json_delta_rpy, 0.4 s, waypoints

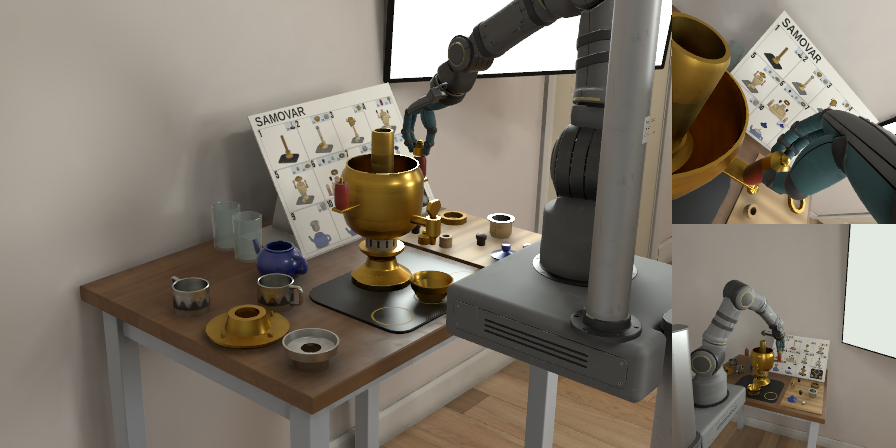R 494 -157 235, 0 0 -100, 99 -14 0, 17, tips 13 25 104, 20 54 105, 5 55 105. Base. Camera -581 1220 730, 64 -68 -35, -73 -68 -1

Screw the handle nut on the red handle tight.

{"arm": {"position": {"x": 1.2, "y": 0.1, "z": 2.0}, "rotation": {"roll": -0.2, "pitch": 0.0, "yaw": 0.1}, "grip": 0.02, "thumb": {"thumb_x": 1.2, "thumb_y": 13.3, "thumb_z": -4.1}, "index": {"index_x": -1.0, "index_y": -6.0, "index_z": -1.7}, "middle": {"middle_x": -0.2, "middle_y": -6.9, "middle_z": -2.4}}, "base": {"forward": 0.0, "left": -0.1, "turn_left": 0.0}}
